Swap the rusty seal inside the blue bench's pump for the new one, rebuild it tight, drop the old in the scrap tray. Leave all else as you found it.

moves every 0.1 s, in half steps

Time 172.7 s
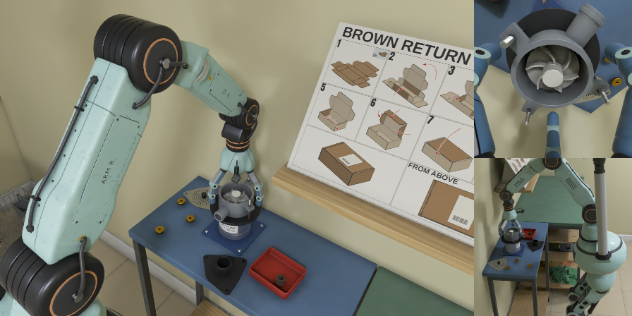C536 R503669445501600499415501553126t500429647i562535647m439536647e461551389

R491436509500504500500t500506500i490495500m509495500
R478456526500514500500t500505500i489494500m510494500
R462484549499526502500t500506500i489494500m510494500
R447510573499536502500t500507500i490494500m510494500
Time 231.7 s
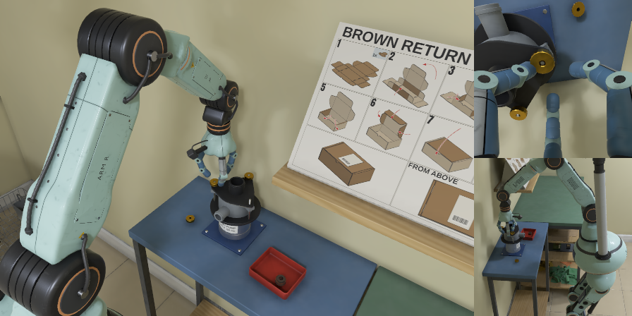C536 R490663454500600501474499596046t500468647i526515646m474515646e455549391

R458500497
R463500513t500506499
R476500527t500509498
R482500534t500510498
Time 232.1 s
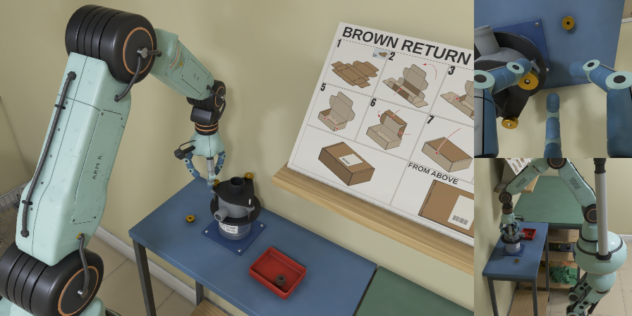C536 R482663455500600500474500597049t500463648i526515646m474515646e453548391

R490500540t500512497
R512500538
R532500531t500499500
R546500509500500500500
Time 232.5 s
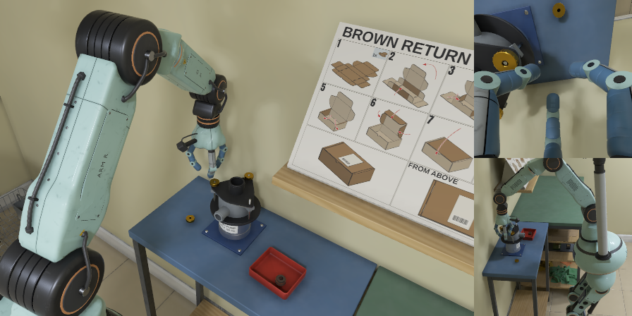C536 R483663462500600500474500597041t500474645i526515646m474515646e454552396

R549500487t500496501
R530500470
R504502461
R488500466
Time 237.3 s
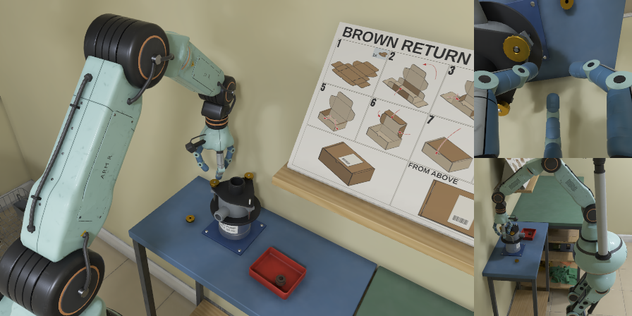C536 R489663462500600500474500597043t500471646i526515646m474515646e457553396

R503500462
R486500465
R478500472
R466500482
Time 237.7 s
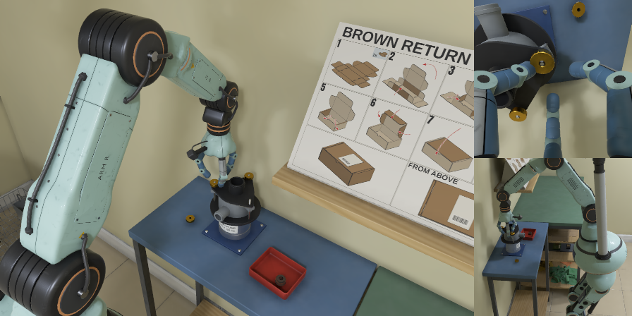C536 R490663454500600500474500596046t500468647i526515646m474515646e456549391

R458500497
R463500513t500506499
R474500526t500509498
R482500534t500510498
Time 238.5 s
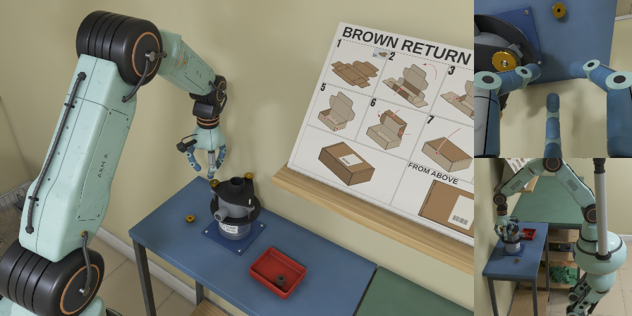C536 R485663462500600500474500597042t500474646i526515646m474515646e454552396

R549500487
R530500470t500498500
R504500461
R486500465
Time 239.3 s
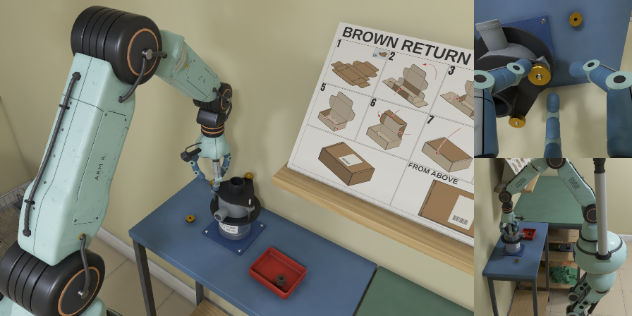C536 R486663452500600500474500596048t500464648i526515646m474515646e454548390

R492500477t500508499
R501500481t500507499
Rt500502499
R500500500t500499500
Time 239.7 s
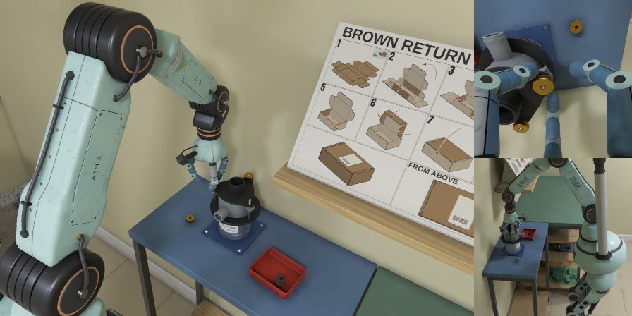C536 R485663449500600500474500597043t500472647i526515646m474515646e453547388

hold
R500498500
R500488500
R497476500
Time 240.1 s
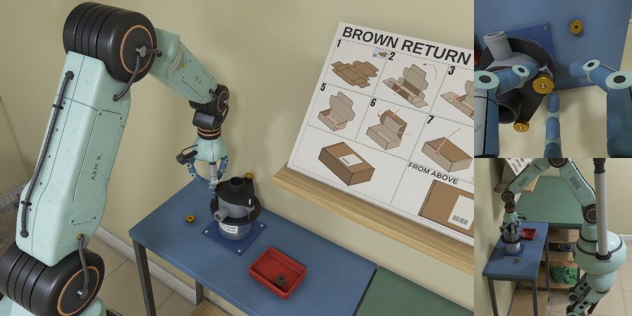C536 R485662449500600500474500597044t500471647i526515646m474515646e453546388

R486472502500496500500
R472474504500490500500
R450490508500482500500
R435510512500476500500
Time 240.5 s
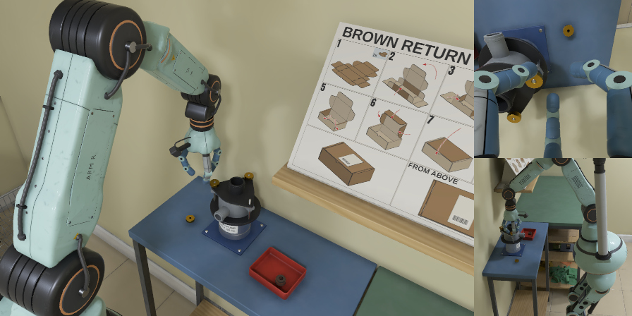C536 R478658450500600500467500594044t500471647i526515646m474515646e449544385

R443536510500482500500
R462562507500490500500
R485590504
R496606502
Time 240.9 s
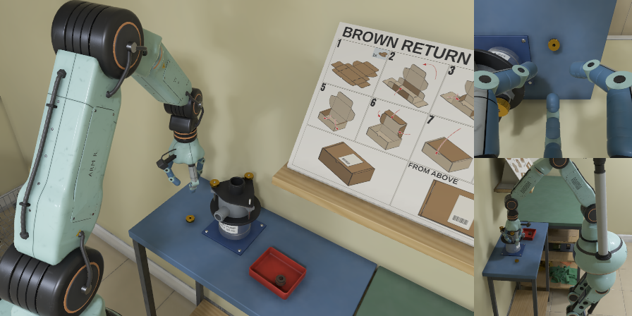C536 R470671452501600500458500591044t500471647i526515646m474515646e449548392

R500602500
R500586500500498500500
R500560500
R500534500
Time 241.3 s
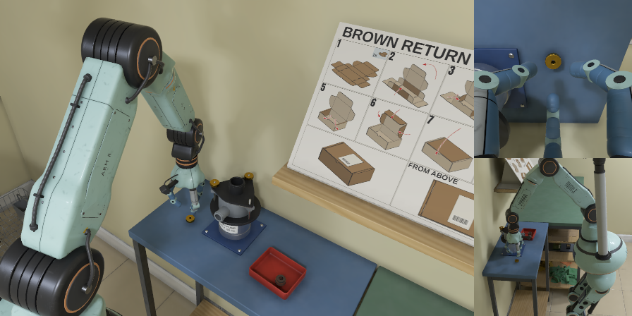C536 R469689452500600499457501590044t500471647i526515646m474515646e453556403

R501516498
hold
hold
hold
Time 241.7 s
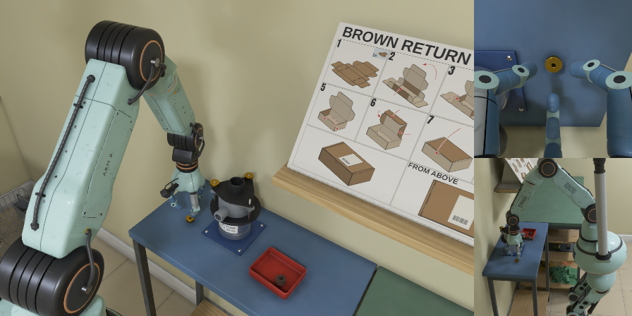C536 R470692452500600500457500590044t500471647i526515646m474515646e453557404

R500510500
R499522502
R500538503
R502546501502502501500
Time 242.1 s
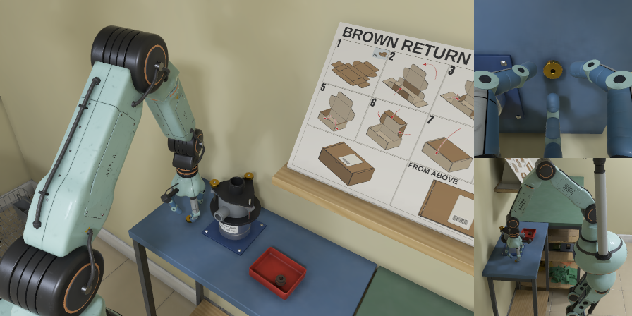C536 R470698452500600500458500591044t500471647i526515646m474515646e454560406

R500540500
R500526500500500500500
R500514500
hold
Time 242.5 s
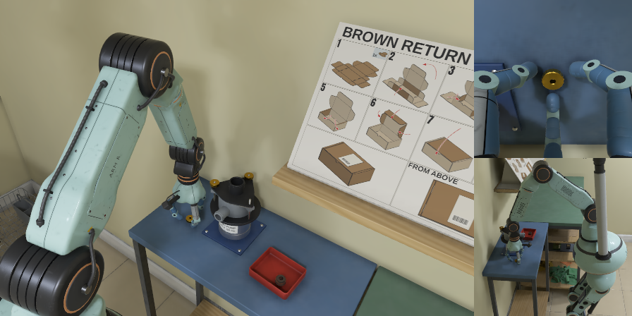C536 R470703452500600500458500591044t500471647i526515646m474515646e456564410

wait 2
Rt500505500i497498501m503498501
hold
Rt500505500i496498500m504498500
Rt500505500i495497500m505497500
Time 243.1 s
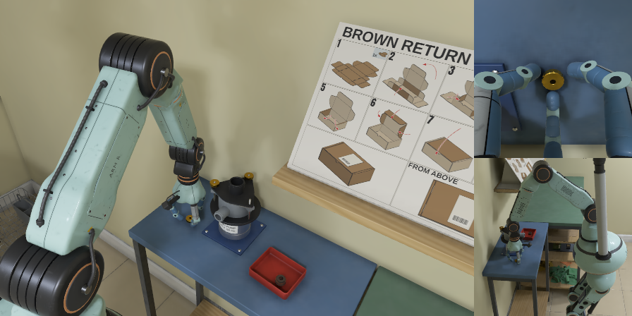C536 R470703452500600500458500591037t500475647i524513647m477513647e456564410

Rt500505500i495497500m505497500
Rt500505500i495497500m505497500
Rt500505500i495497500m505497500
Rt500505500i495497500m505497500
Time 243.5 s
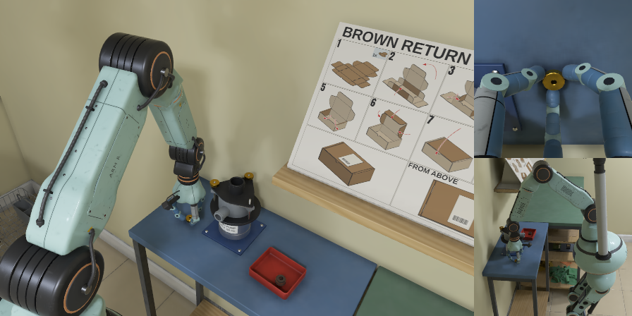C536 R470703452500600500458500591025t500481647i518510647m482510647e456564410

Rt500501500i499500500m505497500
Rt500503499i496498498m504498498
Rt500507496i491495495m508495495
Rt500508496i490494495m509495495
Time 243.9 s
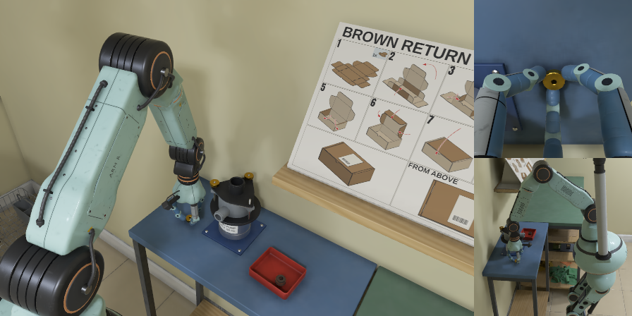C536 R470703452500600500458500591022t500482647i517510647m484509647e456564410

R500492500
R500480500
R498456499
R500426500
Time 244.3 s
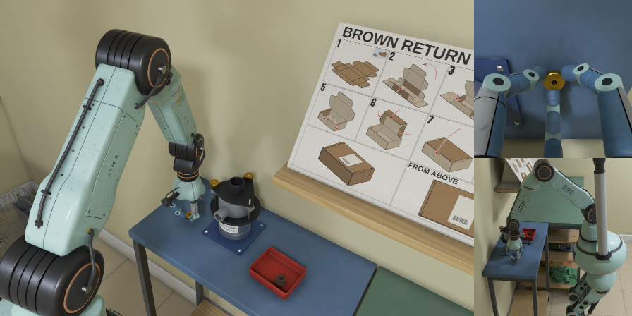C536 R470698452500600500458500591021t500483646i517510647m484509647e455561407

R501402498
R502386497t500508497i489494495m509494495
R509382494t500509496i488493494m511493494
R520390490i487492494m512492494
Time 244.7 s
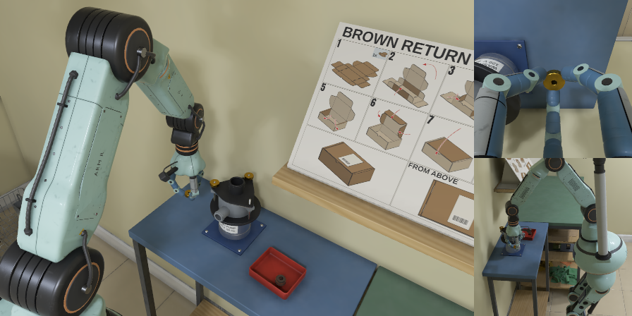C536 R471674451500600500458500591021t500483646i517510647m484509646e450549393

R529414487500508500500
R531440485499522502500
R537454483499548502500t500510496
R548454478498578499500
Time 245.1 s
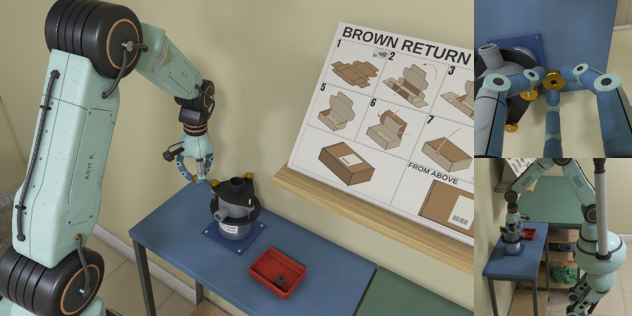C536 R476660449500600501470499595020t500483646i517509647m484509646e449543384

R560458472498594499500
R569464466500598500500
R579468463500600500500
R583474461498600499500
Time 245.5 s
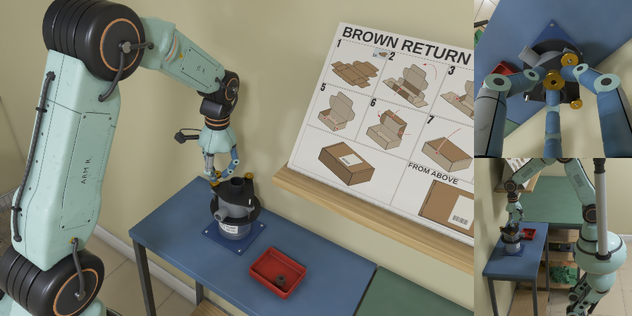C536 R492650441500600501547500588020t500483647i517509647m484509647e451542378

R583478461498600499500
R580480462498598499500
R564490470498578499500
R541508481498550499500
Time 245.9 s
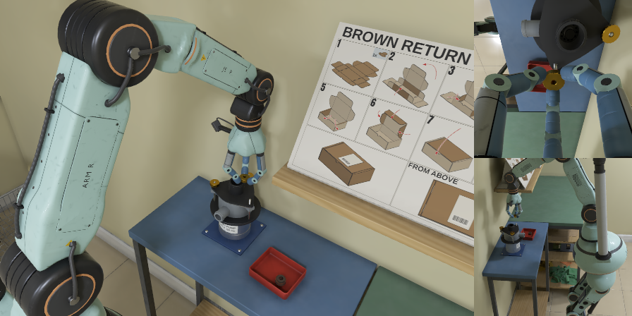C536 R509646433499600500593500537020t500483647i517509647m484509647e456542377

R523530489500526497500
R510552497501508498500
R503554500
R500540500500500500500
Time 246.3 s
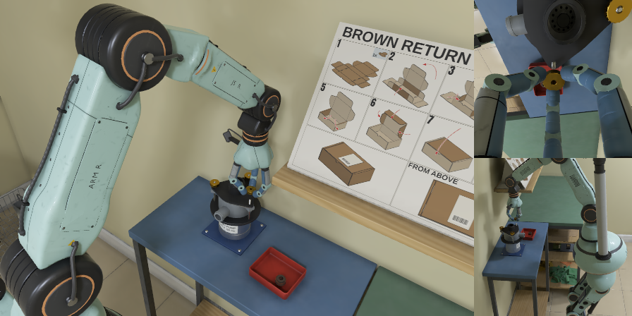C536 R512656432500600500597500526020t500483647i517509647m484509647e460545379

R500520500
hold
R498502499
hold
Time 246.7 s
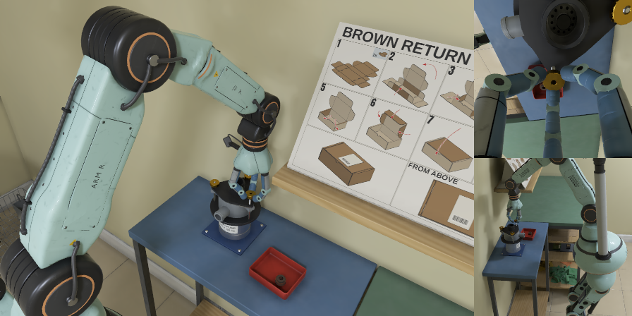C536 R512658431500600500597500526020t500483647i517509647m484509647e461546380

R500500500
hold
R500502500
R497504500
R497508500
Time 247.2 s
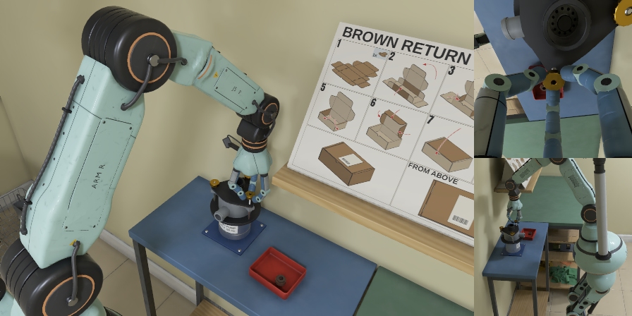C536 R512659431500600500597500526020t500483647i517509647m484509647e461546380

R500510500
R502512501
R500512500
R500510500
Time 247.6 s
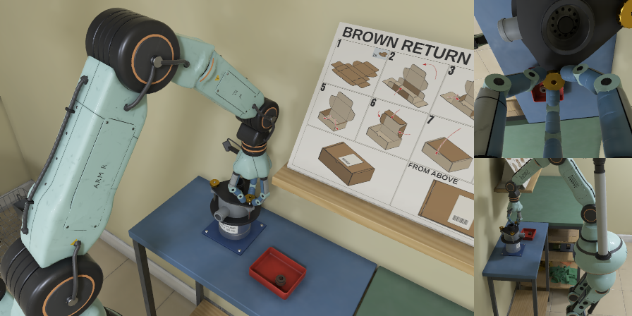C536 R512662431500600500597500526020t500483647i517509647m484509647e462547381

R500508500
R500506500
Rt500508496i489494494m509493495
Rt500507497i491495496m508494496
hold
Rt500505498i493496497m507496497
Rt500502499i497498499m503498499
Rt500499500i501500500m499500500
Rt500497500i502501500m497501500
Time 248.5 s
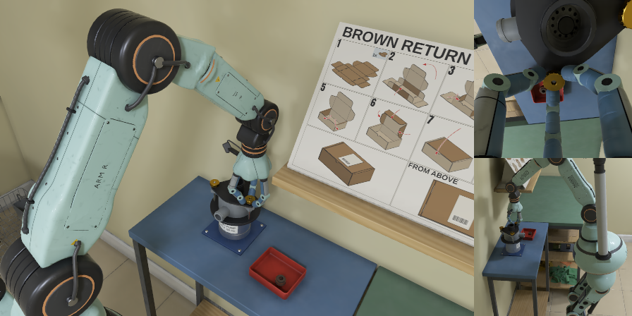C536 R512663431500600500597500526022t500482647i517510647m483510647e463547382

Rt500495500i504502500m496502500
Rt500488499i510506499m490506499
Rt500490500i508505500m492505500
Ri505503500
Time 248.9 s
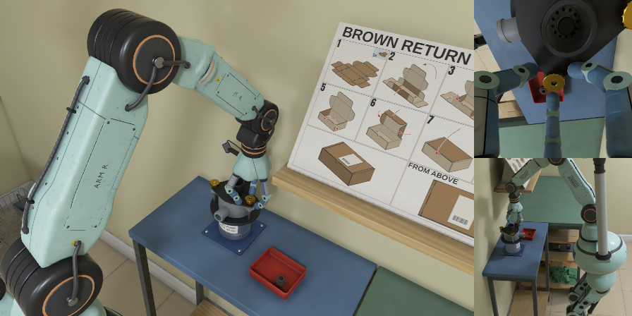C536 R512663431500600500597500526043t500471646i525515647m475514647e463547382

Rm498501500
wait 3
R502498501
R510498497
R518498496
